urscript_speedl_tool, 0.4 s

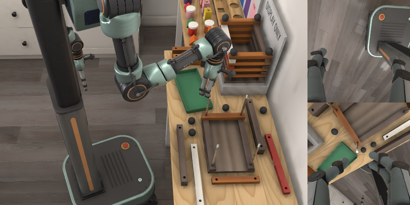R 218 1028 922, 0 100 -1, -48 -1 -88, 42, tips 0 -30 145, 12 29 147, -12 29 146. L -357 1339 1272, 0 100 0, 38 0 -92, 126, tips 0 75 145, 12 -74 147, -12 -74 147. Base. Camera 2044, 1 77 64, 100 -1 0

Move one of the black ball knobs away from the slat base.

speedl(in_tool([0.003, 0.006, 0.000, 0.00, 0.00, 0.00]), a=5) # right
rq_move(171) # right
set_thumb([0.000, 0.000, 0.000]) # right
set_index([0.000, 0.000, 0.000]) # right
set_middle([0.000, 0.000, 0.000]) # right
speedl(in_tool([-0.002, 0.004, -0.002, 0.01, 0.00, 0.00]), a=5) # left
rq_move(0) # left
set_thumb([0.000, 0.000, 0.000]) # left
set_index([0.000, 0.000, 0.000]) # left
set_middle([0.000, 0.000, 0.000]) # left
set_base([0.009, 0.021, -0.055])
